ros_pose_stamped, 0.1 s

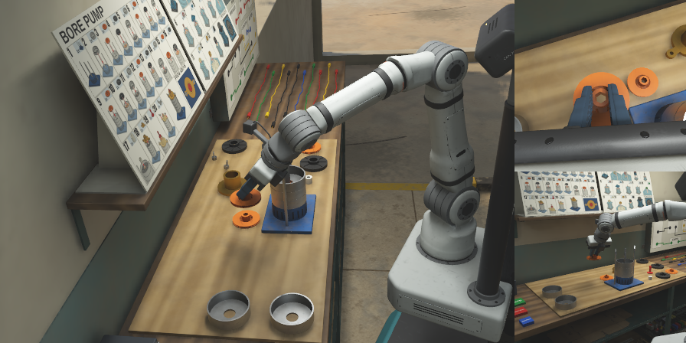R 450 397 176, 63 10 -77, 15 -99 -1, 18. Base. Camera -178 1279 871, 48 -71 -51, -86 -51 -9
pose: {position: {x: 0.4495, y: 0.3972, z: 0.1764}, orientation: {x: -0.938, y: -0.068, z: -0.339, w: 0.028}}
gripper: {position: 0.0184}
base: {forward: 0.0000, left: 0.0000, turn_left: 0.000}

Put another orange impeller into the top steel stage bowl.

pose: {position: {x: 0.4463, y: 0.3768, z: 0.2224}, orientation: {x: -0.939, y: -0.058, z: -0.339, w: 0.021}}
gripper: {position: 0.0000}
base: {forward: -0.0001, left: 0.0000, turn_left: 0.000}
